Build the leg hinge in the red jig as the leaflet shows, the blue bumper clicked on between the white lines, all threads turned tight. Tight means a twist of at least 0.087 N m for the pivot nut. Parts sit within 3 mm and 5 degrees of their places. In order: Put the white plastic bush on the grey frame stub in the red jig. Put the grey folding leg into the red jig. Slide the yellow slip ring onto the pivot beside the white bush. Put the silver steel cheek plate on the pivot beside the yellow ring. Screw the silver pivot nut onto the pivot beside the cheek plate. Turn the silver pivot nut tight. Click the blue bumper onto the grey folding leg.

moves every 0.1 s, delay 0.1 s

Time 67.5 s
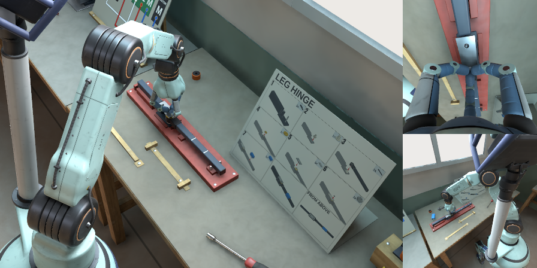C547 R479776526499600500599501485004t500490632i509506633m492505633e455665457

R499501500499552499500
R498500500500552500500
R499500500500553500500
R499501500500552500500
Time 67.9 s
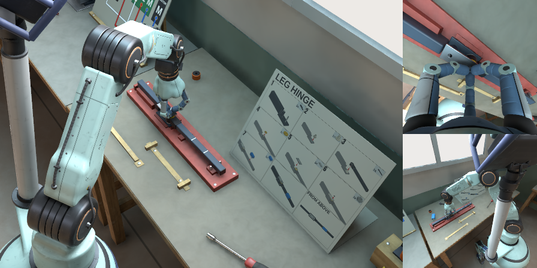C547 R479776526499600500551500414004t500490632i509506633m492505633e455665457

R499500500500552499500
R499500500500549499500
R499500500500530500500
R499500500500511500500
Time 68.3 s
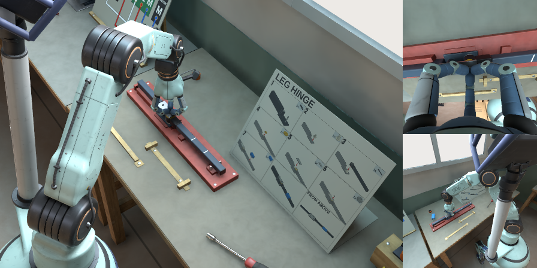C547 R479776526500600500489500401004t500490632i509505633m492505633e455665457

hold
hold
R500502500t500504498i494497496m506497496
R500503500500496500500t500501500i498499499m502499499
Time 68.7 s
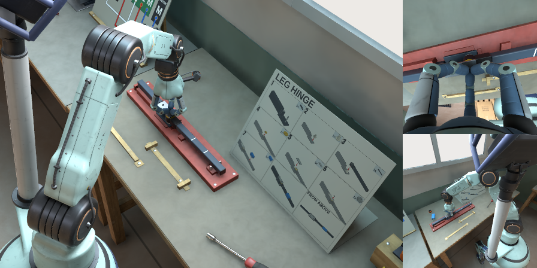C547 R479776526500600500486500401004t500490632i509505633m492505633e455665457

R500503500500477500500t500499500i501501500m499501500
R500503500500458500500t500497500i503502500m497502500
R500503500500449501500t500495500i505503500m495503500
R501502500500447501500t500495500
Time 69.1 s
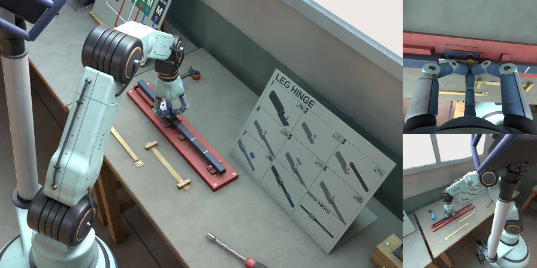C547 R479776526500600500528500404008t500488632i511507632m491506633e455665457

R501500500500447500500t500498500
R500499500500448500500t500499500m498501500
R500500500500447500500
R500500500500447501500
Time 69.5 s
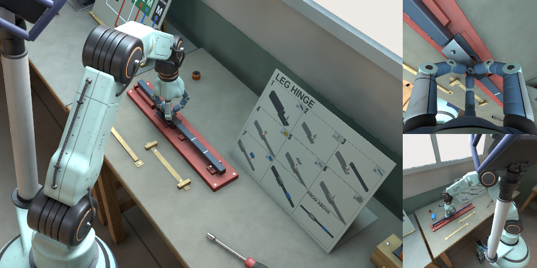C547 R479777526500600500592500462016t500484632i514508633m487508633e455666458

R500500500500447501500
R500500500501448501500
R500500500501448500500
R500500500500448500500
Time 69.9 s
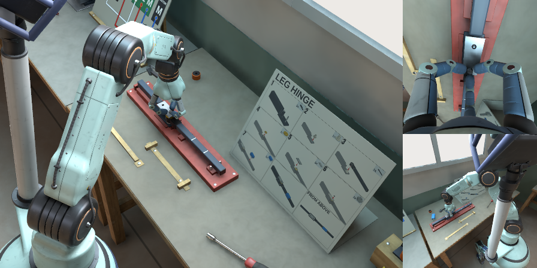C547 R479777526499600500595500530016t500484632i514508633m486508633e456666458

R500500500500447500500
R500500500500448501500
R500500500500448501500
R500500500500448500500
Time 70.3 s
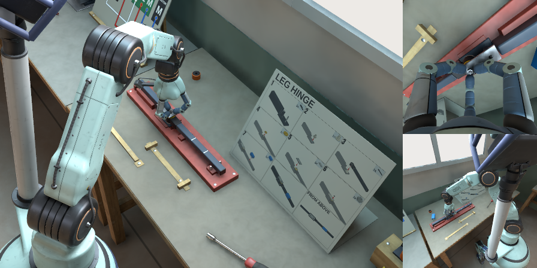C547 R479777526499600500545500589016t500484632i514508633m486508633e455666458

R500500500500448500500
R500500500500448500500
R500500500500448500500
R500500500500447501500
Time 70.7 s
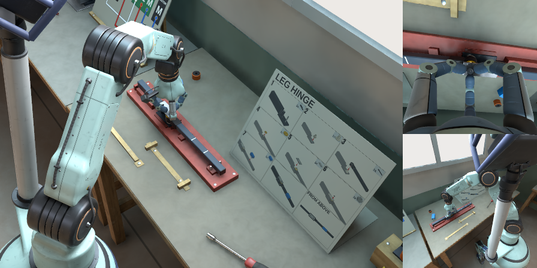C547 R479777526500600500460500592016t500484632i514508633m486508633e455666458

R500500500500448501500
R500500500500448500500
R500500500501447500500
R500500500501447501500
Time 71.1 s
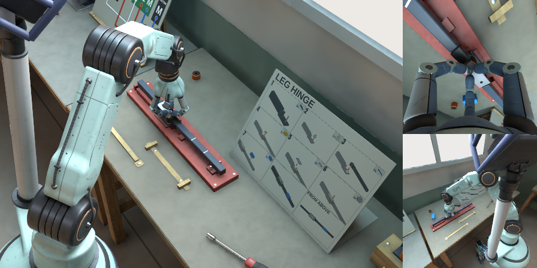C547 R479777526500600500406500535016t500484632i514508633m486508633e455666458

R500500500500448500500
R500500500500448500500
R499500500500448500500
R500500500500449500500
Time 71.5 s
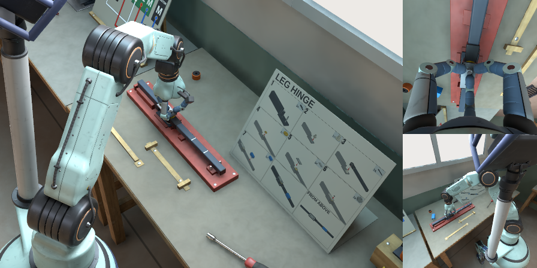C547 R479777526500600500406500467016t500484632i514508633m486508633e455666458

R500500500500448500500
R500500500500451501500
R500500500500470501500
hold
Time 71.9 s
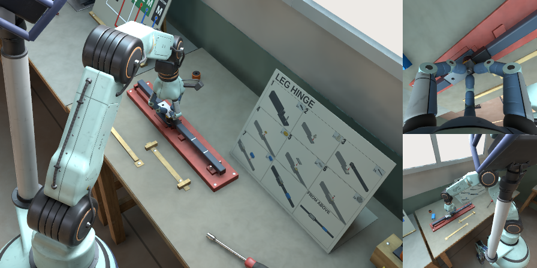C547 R479777526499600500453499412016t500484632i514508633m486508633e455666458

hold
hold
Rt500505500i496497500m504497500
hold
Ri496497500m504497500
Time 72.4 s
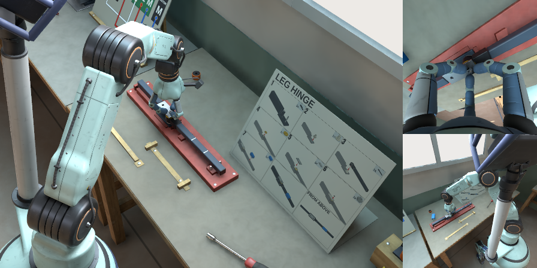C547 R479777526499600500454500411012t500486632i513507633m488507633e456666458

Rt500499500i495498500m505498500
Ri495498500m501500500
Rt500501499i498499498m502499498
Rt500505498i496498496m504497496
Rm505497496
R500500501500512500500
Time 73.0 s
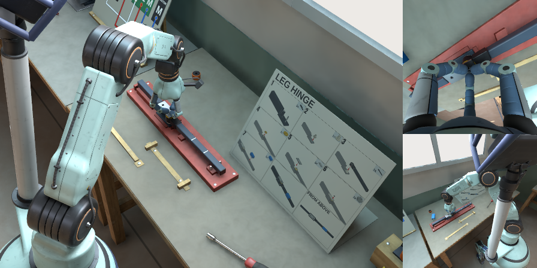C547 R479777526499600500454500411006t500488632i509505632m490505632e455666458

R500500500500533499500
R500501500500547499500
R500501500500552500500t500503498i495498497m505497497
R500501500500552500500t500504497i494497496m506496496
